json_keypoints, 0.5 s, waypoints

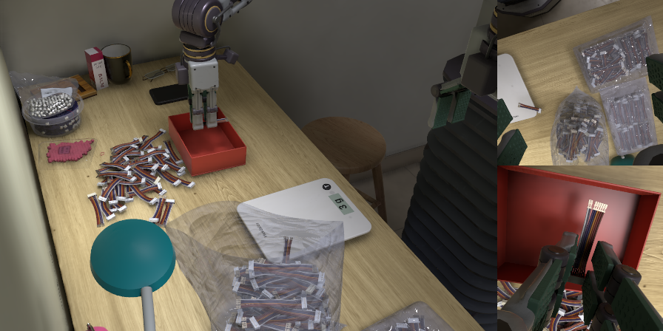R 645 -341 852, 0 1 -100, 14 99 1, 17. L 487 219 1105, 0 0 -100, 0 100 0, 112. Camera 960 575 1496, -33 -71 -63, -91 41 1
{"right": {"points": [644.6, -342.0, 971.8, 642.5, -359.5, 851.7, 647.7, -322.9, 851.9]}, "left": {"points": [487.0, 219.4, 1224.9, 486.8, 285.5, 1104.9, 486.9, 153.5, 1104.8]}}

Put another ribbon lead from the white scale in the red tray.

{"right": {"points": [653.7, -360.6, 953.5, 653.6, -374.2, 833.5, 654.4, -347.2, 833.5]}, "left": {"points": [487.0, 219.6, 1224.0, 486.8, 285.6, 1104.0, 486.9, 153.6, 1104.0]}}
